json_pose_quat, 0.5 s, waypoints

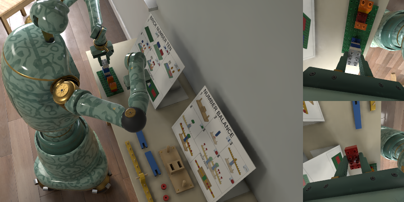R 402 -236 185, 0 0 -100, -100 5 0, 31. L 350 95 101, 0 -1 -100, -100 6 0, 31. Base. Camera 66 -1109 1374, 25 54 -80, 90 -44 -2
{"right": {"position": [0.402, -0.236, 0.185], "rotation": [0.003, -0.688, 0.726, 0.000], "gripper": 0.031}, "left": {"position": [0.350, 0.095, 0.101], "rotation": [0.001, 0.687, -0.726, 0.004], "gripper": 0.031}, "base": [0.000, 0.000, 0.000]}

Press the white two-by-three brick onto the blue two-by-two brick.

{"right": {"gripper": 0.000}, "left": {"position": [0.348, 0.094, 0.085], "rotation": [0.001, 0.690, -0.724, 0.003], "gripper": 0.000}}
